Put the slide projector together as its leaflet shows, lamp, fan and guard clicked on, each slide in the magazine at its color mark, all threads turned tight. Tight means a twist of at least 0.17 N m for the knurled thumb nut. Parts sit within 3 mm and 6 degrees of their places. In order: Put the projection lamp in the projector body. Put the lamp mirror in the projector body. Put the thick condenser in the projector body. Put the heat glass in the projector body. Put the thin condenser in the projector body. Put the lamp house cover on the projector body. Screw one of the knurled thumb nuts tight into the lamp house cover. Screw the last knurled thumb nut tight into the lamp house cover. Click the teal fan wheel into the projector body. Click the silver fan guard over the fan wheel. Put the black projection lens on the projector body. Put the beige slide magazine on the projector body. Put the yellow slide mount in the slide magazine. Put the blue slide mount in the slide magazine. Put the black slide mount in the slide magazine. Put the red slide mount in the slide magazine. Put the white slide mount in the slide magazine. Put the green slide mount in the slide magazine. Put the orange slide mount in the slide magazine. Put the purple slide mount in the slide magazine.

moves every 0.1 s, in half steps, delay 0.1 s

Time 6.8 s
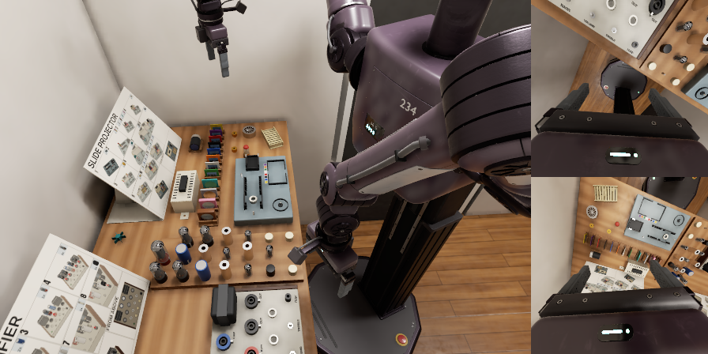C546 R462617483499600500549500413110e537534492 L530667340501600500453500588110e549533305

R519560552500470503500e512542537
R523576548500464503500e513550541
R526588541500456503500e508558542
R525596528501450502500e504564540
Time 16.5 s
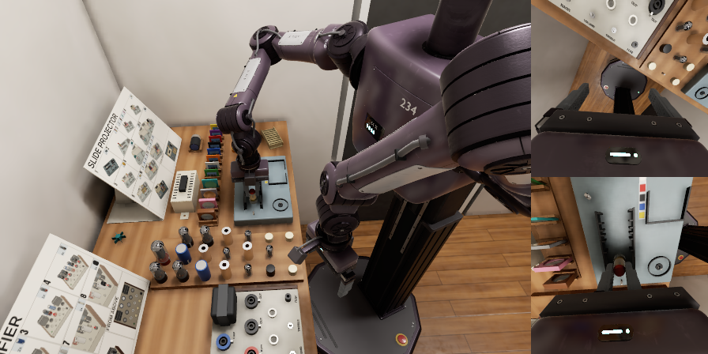C546 R483694422500600500600500505021e500603490 L530666340500600500453500588110e549533305

R503512500
R503514500
hold
R502512499
R502506499
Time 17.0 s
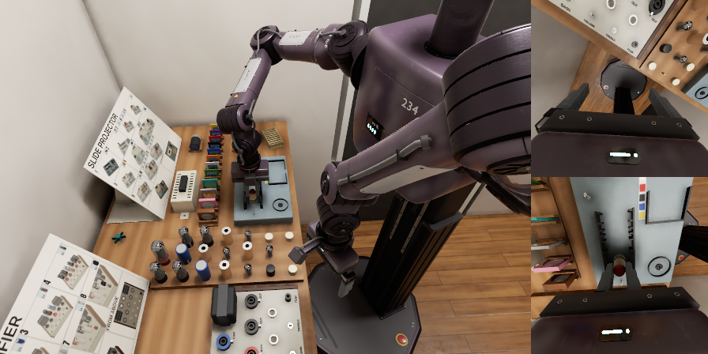C546 R483694422500600500600500505021e500603490 L530666340500600500453500588110e549533305

R502502499
R502498499
R502496499
hold
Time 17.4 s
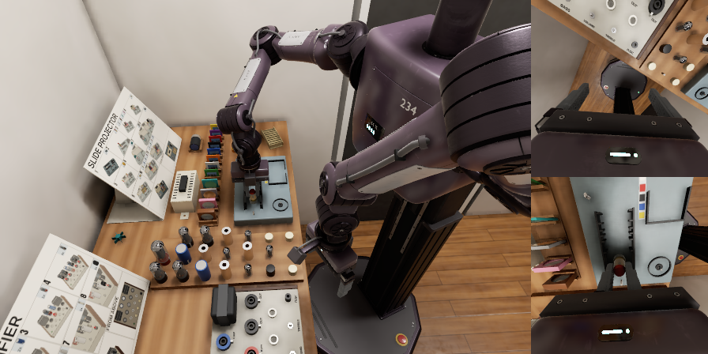C546 R483694422500600500600500505021e500603490 L529666340501600500453500588110e549533305

hold
hold
R502498499501500502510
hold
hold
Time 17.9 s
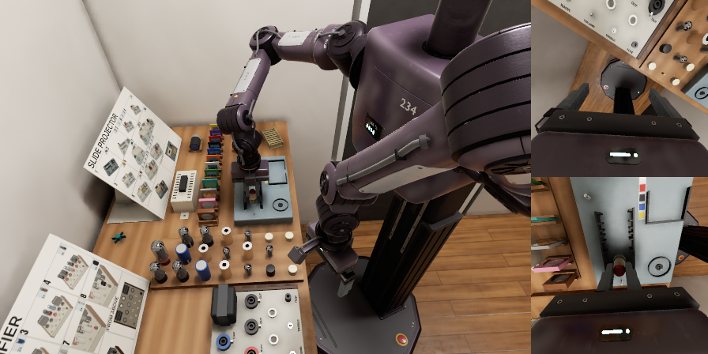C546 R483694422500600500600500505021e500603490 L530666340501600500453500588110e549533305

hold
hold
hold
hold
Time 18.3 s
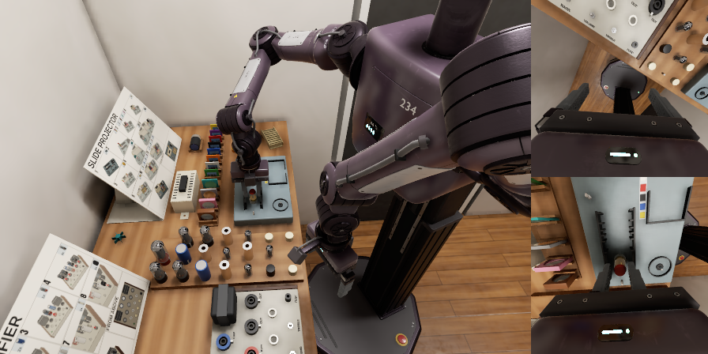C546 R483694422500600500600500505031e500603490 L530666340501600500453500588110e549533305

hold
hold
hold
R504500499
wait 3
R503486500
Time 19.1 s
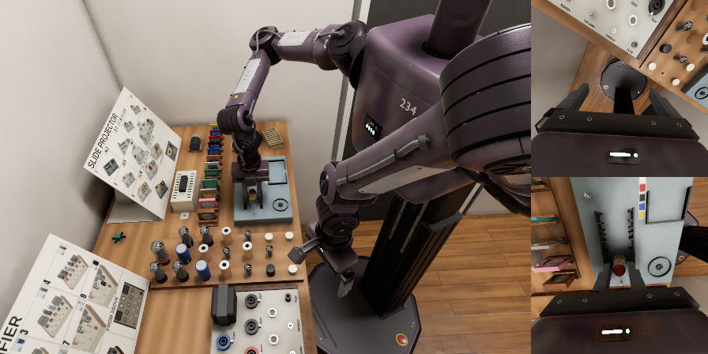C546 R483694422500600500600500505031e500603490 L530666340501600500453500588110e549533305

R501472502
R497454500
R490446503e494470505
R463458509e489466499
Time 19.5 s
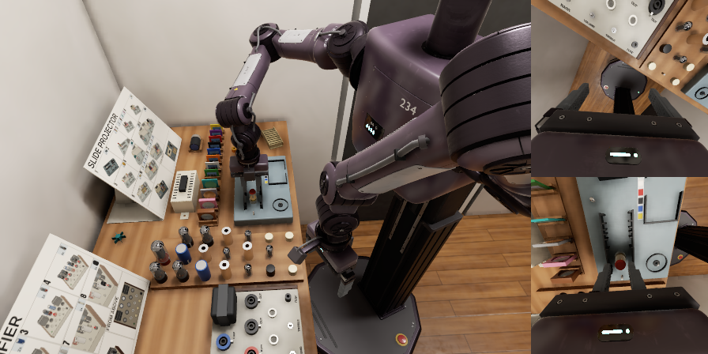C546 R481684423499600500600501505031e500599491 L530666340501600500453500588110e549533305

R436476516500500500534e489476496
R418494520
R412508522
R412516522
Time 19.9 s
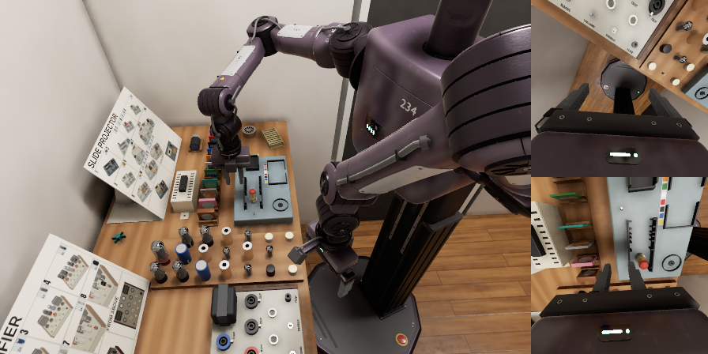C546 R462684427500600500600500505043e498596489 L529666340501600500453500588110e549533305

R414520521
R423530519
R437538515
R463536509
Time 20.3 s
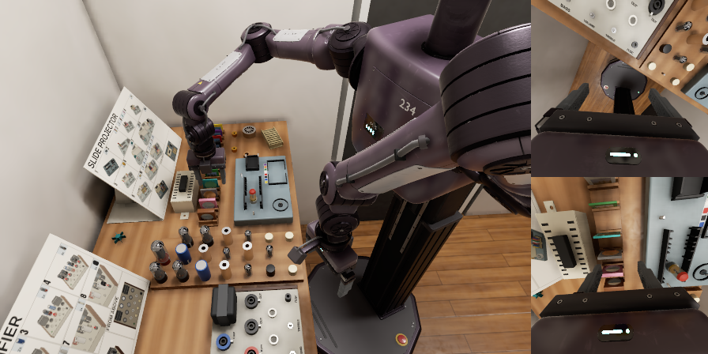C546 R446692431500600500600500505065e493599483 L529666340501600500453500588110e549533305

R488528504
R500516500
hold
hold
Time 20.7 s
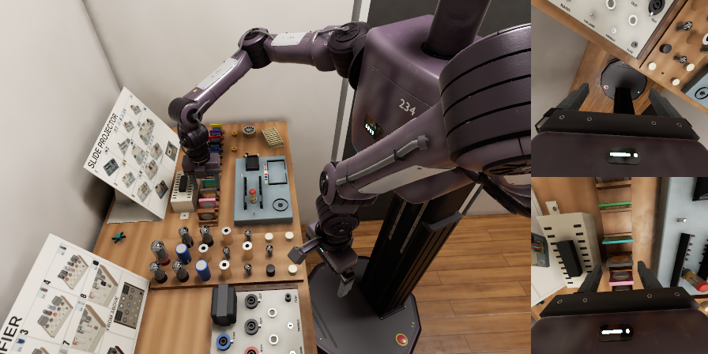C546 R445695432500600500600500505065e493601482 L530666340501600500453500588110e549533305

R504498499500502500500
hold
hold
R502506499
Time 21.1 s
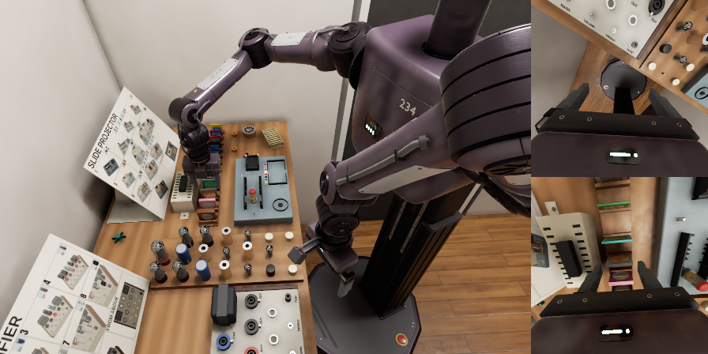C546 R445695431500600500600500504065e493601482 L529666340501600500453500588110e549533305

R502516499
R502524499
R503526500
R502522499
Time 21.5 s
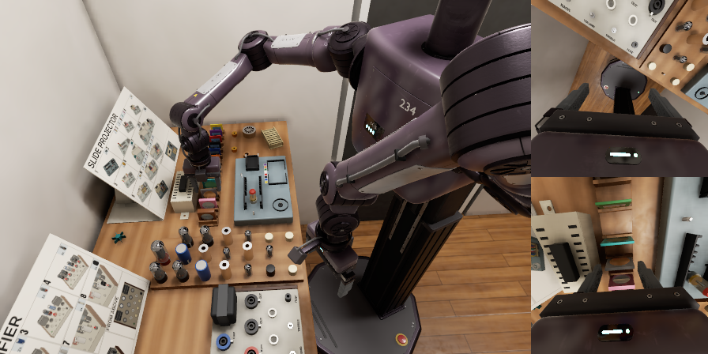C546 R445700431500600500600500504065e492603481 L530666340501600500453500588110e549533305

R502518499
hold
R504500499
R503498500500500500477
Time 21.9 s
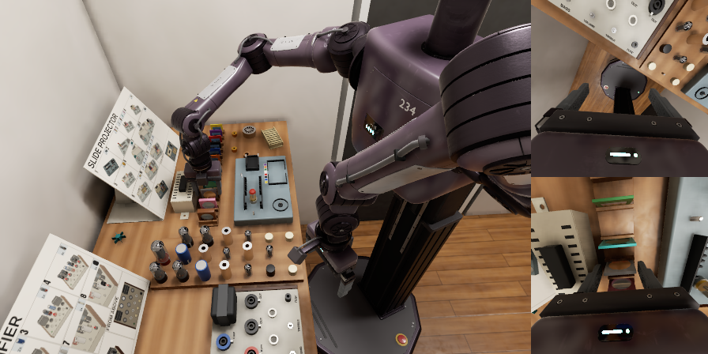C546 R445703432500600500600500504065e492604480 L530666340501600500453500588110e549533305

R503498500
hold
hold
hold
hold
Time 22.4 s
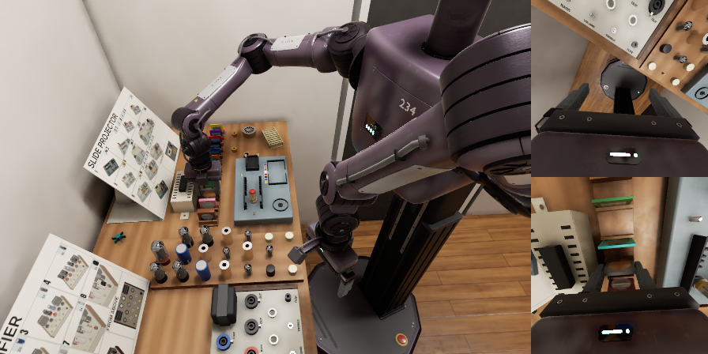C546 R445703431500600500600500504053e492604480 L530666340501600500453500588110e549533305

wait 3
R502484499
R503466497
R507444497
R518430493
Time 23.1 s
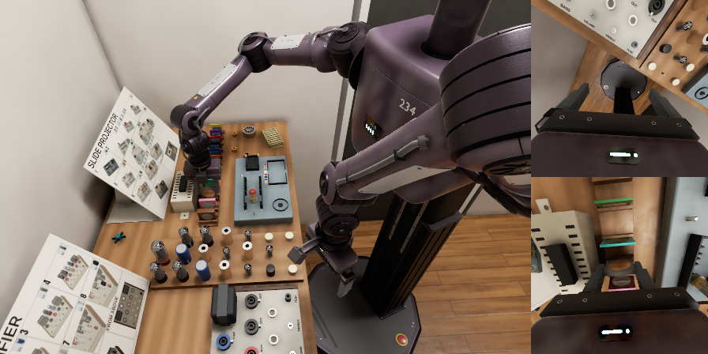C546 R445696431500600500600500504053e493601482 L529666340501600500453500588110e549533305

R541430484
R567438472500500500500e508468519
R582448465e503462513
R588458462e498466504
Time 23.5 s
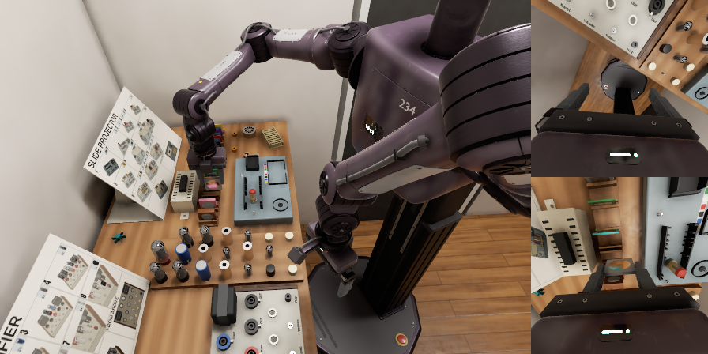C546 R455683427499600500600501504053e495594486 L530666340501600500453500588110e549533305

R592464461e496466501
R592468461500498500500e492466496
R585482465e487476487
R574500468e482482481
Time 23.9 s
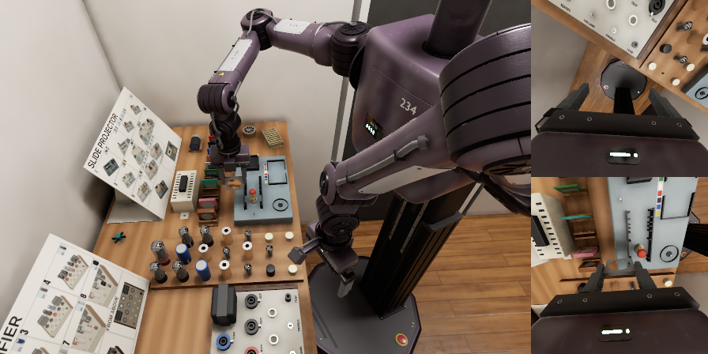C546 R477676418499600500600501505053e494588486 L530666340501600500453500588110e549533305

R549528478
R522548490
R509548498
R503536500
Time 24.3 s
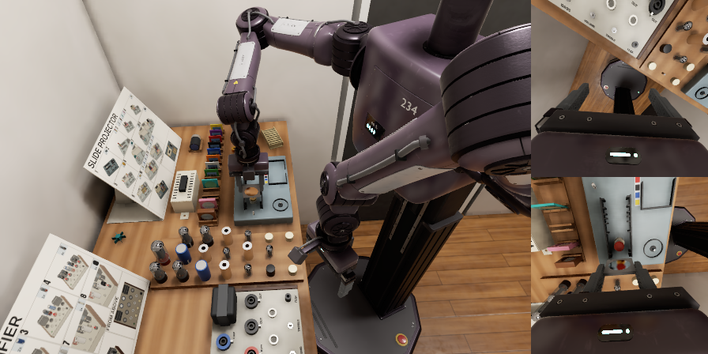C546 R483683415500600500600500505053e491589483 L530666340501600500453500588110e549533305

R503516500
R503502497
hold
hold
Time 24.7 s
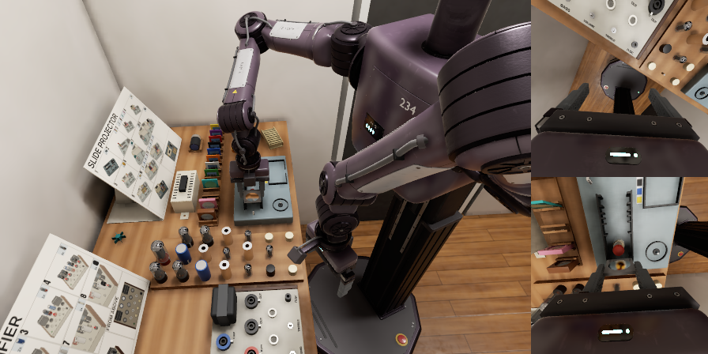C546 R483687415499600500600501505053e491590483 L530666340501600500453500588110e549533305

hold
hold
hold
R500498500
hold
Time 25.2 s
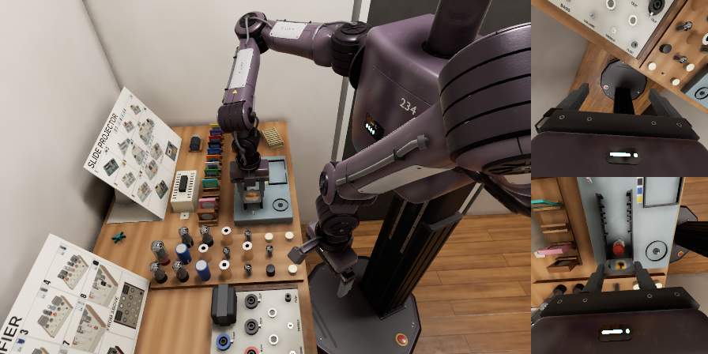C546 R483687415499600500600501505053e491590483 L529666340501600500453500588110e549533305

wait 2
R504498499
R506500501
R506502501
R504506499
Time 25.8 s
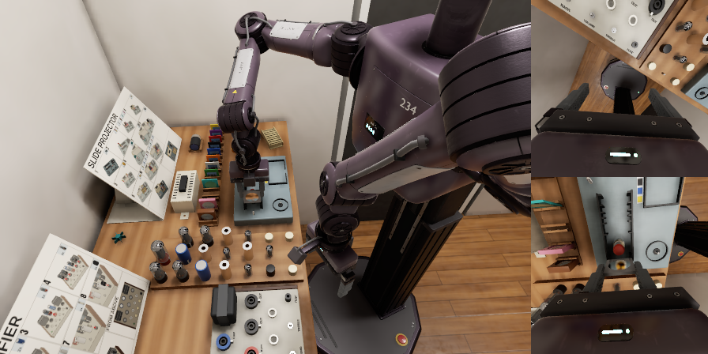C546 R483687415499600500600501505053e491590483 L530666340501600500453500588110e549533305

R504508499
R504510499
R504510499
R502508499
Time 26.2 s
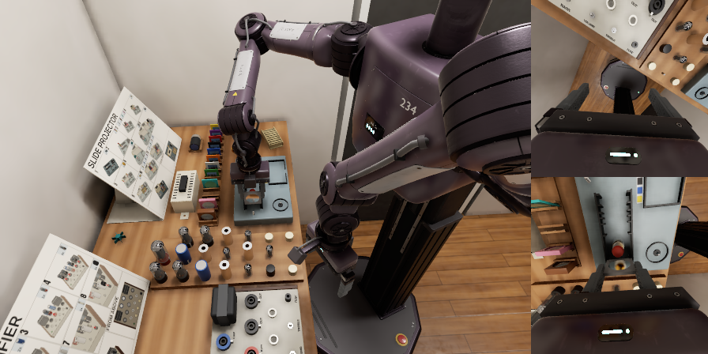C546 R484689415499600500600501505053e491591482 L530666340501600500453500588110e549533305

R502508499
R503508500
R503510500
R502510499
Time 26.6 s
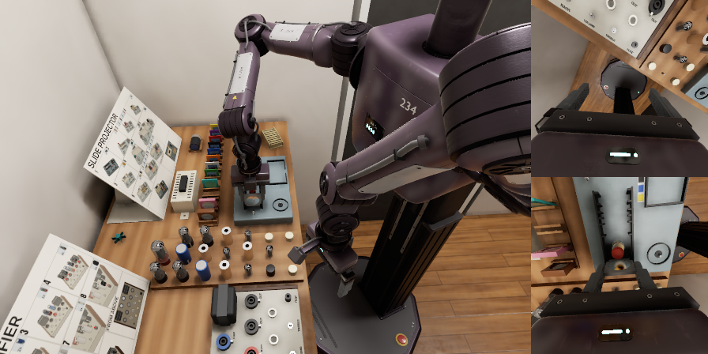C546 R484692415499600500600501505053e491592482 L530666340501600500453500588110e549533305

R502508499
R503508497
R504506499
hold
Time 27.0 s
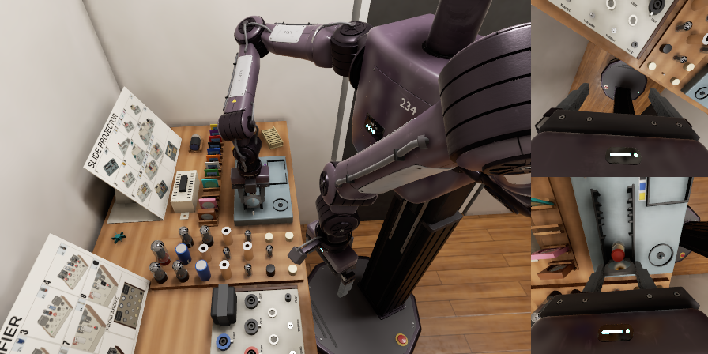C546 R484694415499600500600501505053e491593481 L530666340501600500453500588110e549533305

hold
R503500500500500500510
hold
hold
hold
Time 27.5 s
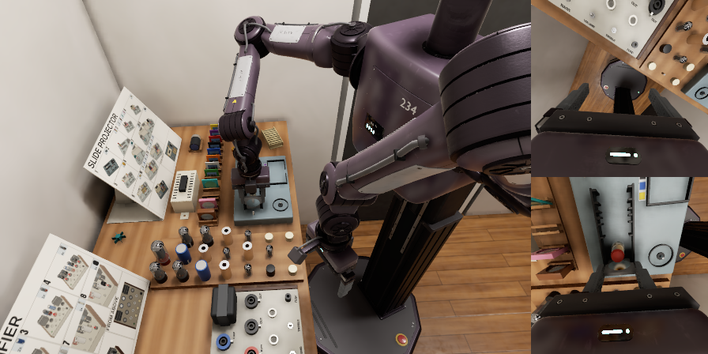C546 R484694415500600500600500505058e491593482 L530666340501600500453500588110e549533305

hold
hold
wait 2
R502486499
R502470499
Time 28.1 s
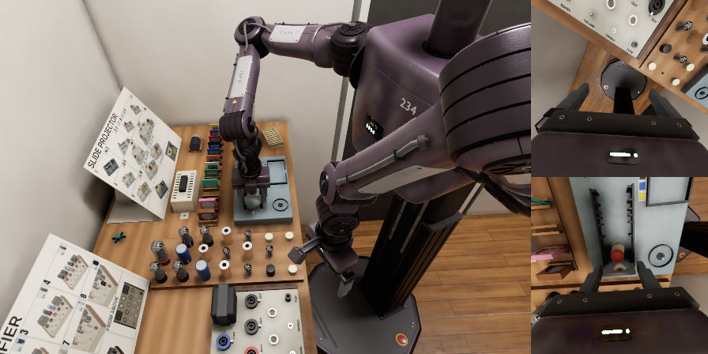C546 R484693415499600500600501505063e491593482 L530666340501600500453500588110e549533305

R499454498
R492444496e498476501
R469454494
R440472489500500500503
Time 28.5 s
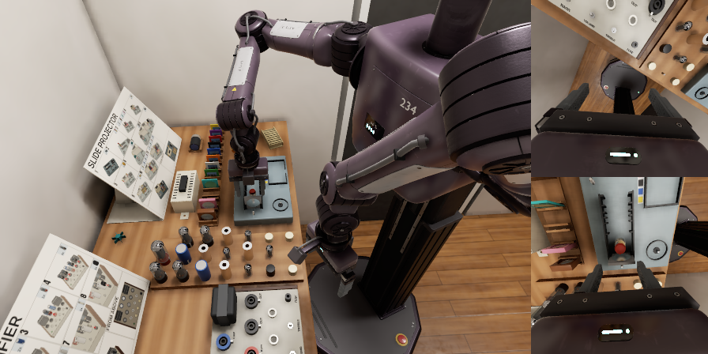C546 R480683415499600500600501505063e491589483 L530666340501600500453500588110e549533305

R419492486
R412508484502502499500
R409516483
R412522484e471506449
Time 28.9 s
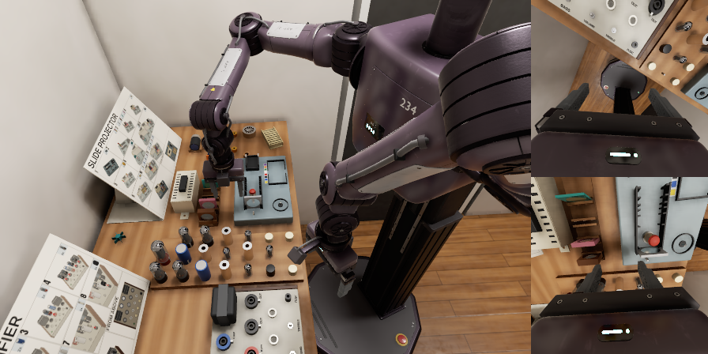C546 R458685411501600500600499504066e486589475 L529666340501600500453500588110e549533305

R425532486e474506449
R437538489
R462536495
R487528497
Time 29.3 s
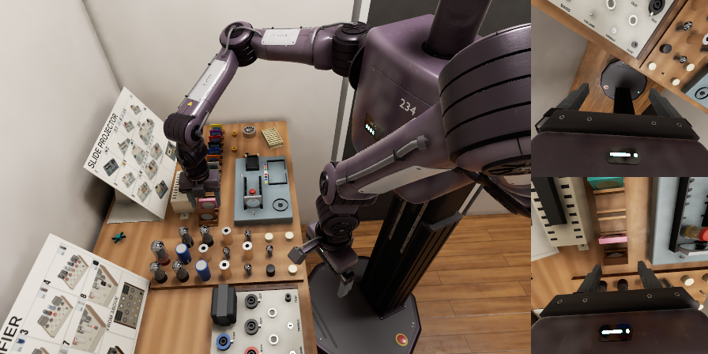C546 R446692409501600500600499504066e482591466 L529666340501600500453500588110e549532305

R500514500
hold
hold
hold
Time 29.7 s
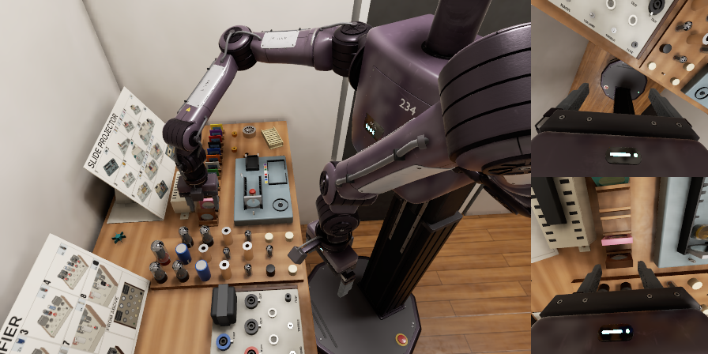C546 R446694409500600500600500504066e482592465 L530666340501600500453500588110e549532305

hold
hold
R502508499
R502518499
R504526499
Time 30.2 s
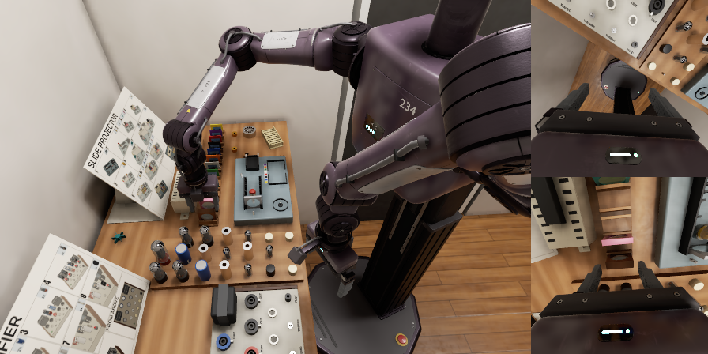C546 R446697409500600500600500504066e481593465 L530666340501600500453500588110e549533305

R504528499
R503526500
R502520499
hold
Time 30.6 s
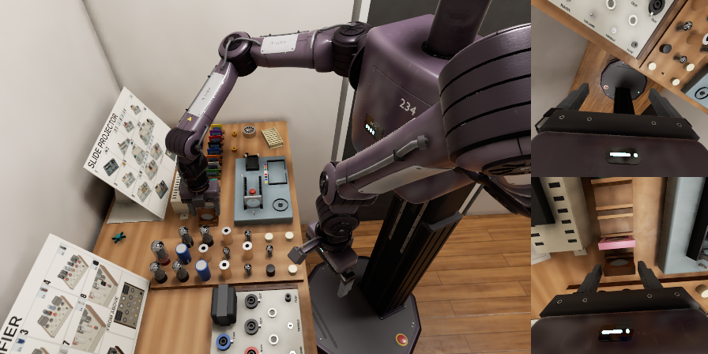C546 R446703409500600500600500504066e481596463 L530666340501600500453500588110e549533305

hold
R503498497498500501476
hold
R503498500
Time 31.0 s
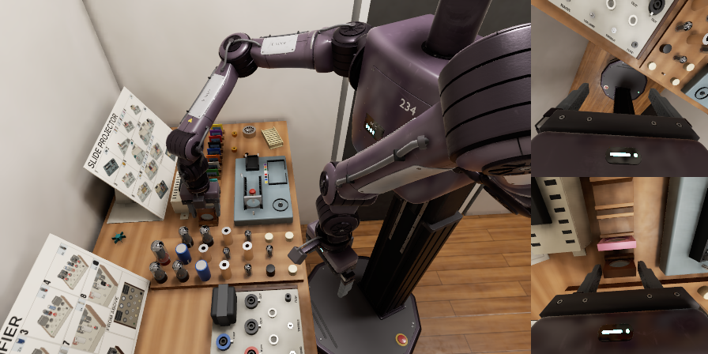C546 R446703409500600499600500504066e481596463 L530666340501600500453500588110e549533305

hold
hold
hold
hold
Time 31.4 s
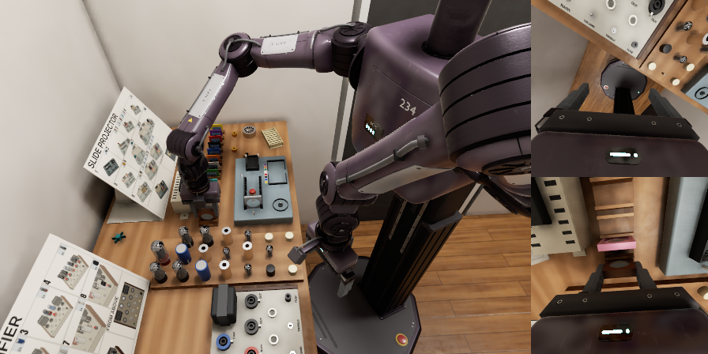C546 R446703409500600499600500504053e481596463 L530666340501600500453500588110e549533305

hold
R502482499
R502466499
R504442499
R511426504
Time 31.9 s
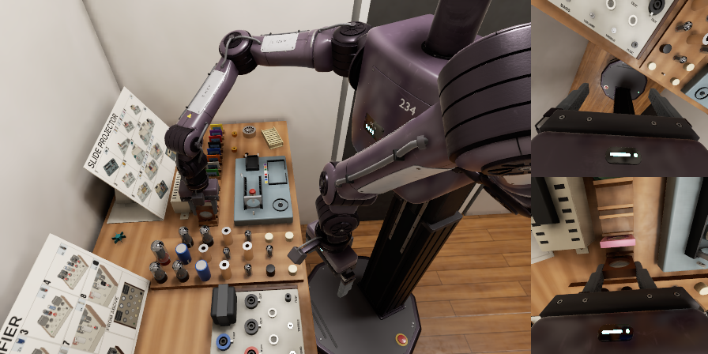C546 R446694409499600499600501504053e482593466 L529666340501600500453500588110e549533305

R532426518
R558436533502498499500e522470549
R576450544e533472563
R585460547
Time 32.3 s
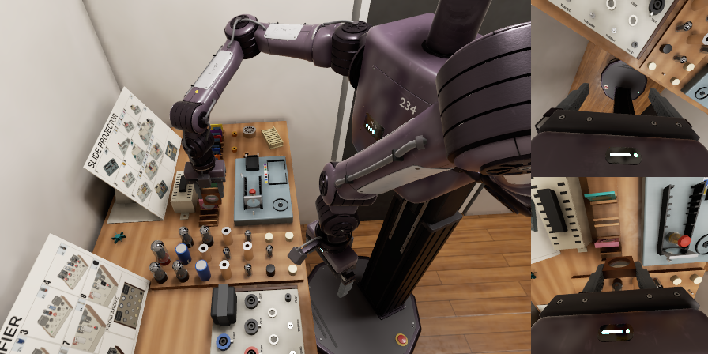C546 R459681417499600500600501505053e487587478 L530667340501600500453500588110e549532305

R588468552
R587472550
R586486549
R578500542
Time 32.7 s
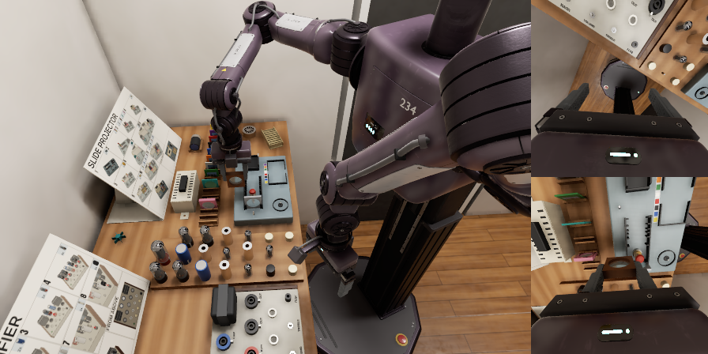C546 R477677428499600500600501505053e500586492 L530666340501600500453500588110e549533305

R554524528
R526546513
R511548504
R503534500
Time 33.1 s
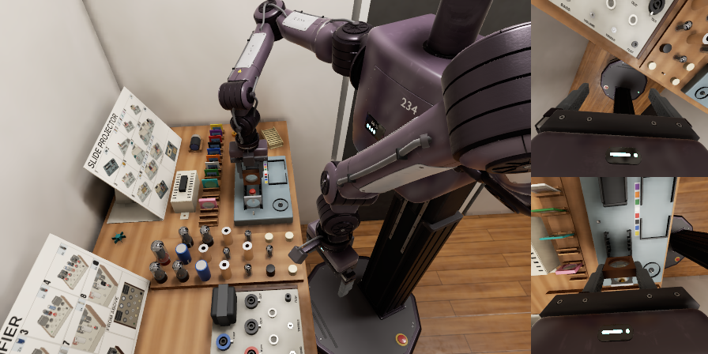C546 R483686431500600500600500505053e503588496 L529666340501600500453500588110e549533305

R502516499
hold
hold
R503498500
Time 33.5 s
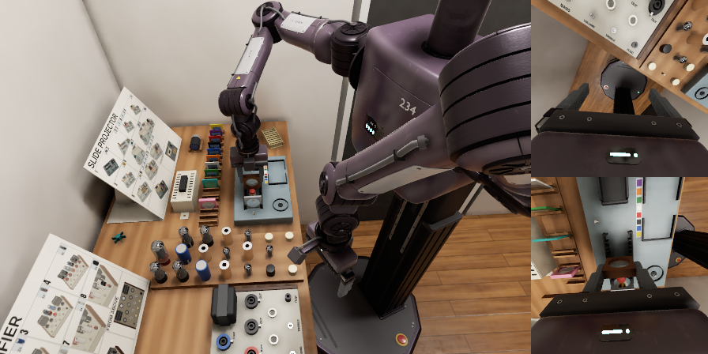C546 R483687431500600500600500505053e503588495 L530666340501600500453500588110e549533305

hold
hold
R502500499
R504504499
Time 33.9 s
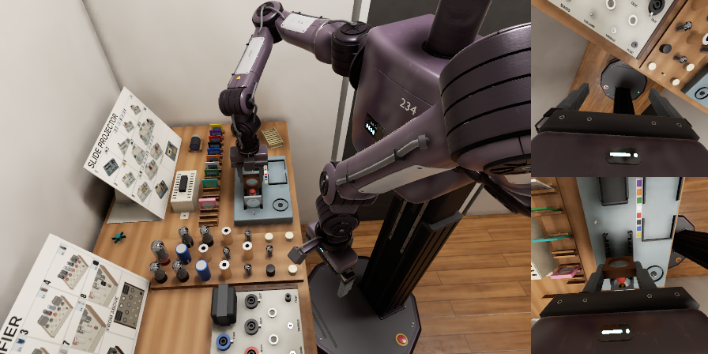C546 R482687431500600500600500505053e503588495 L529666340501600500453500588110e549533305

R504508499
R503510500
R502508499
R502508499
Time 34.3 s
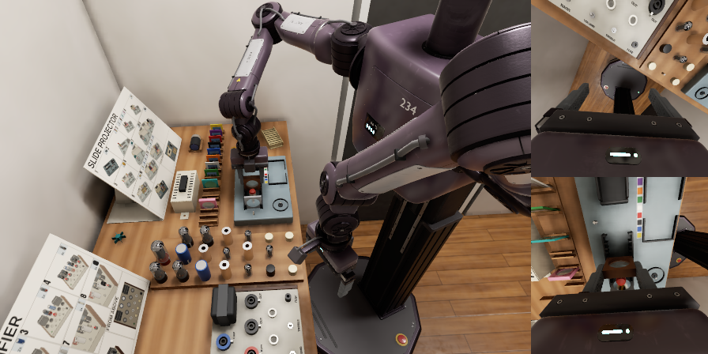C546 R483690431500600500600500505053e503589495 L530666340501600500453500588110e549533305

R502508499
R503510500
R504510499
R504508499
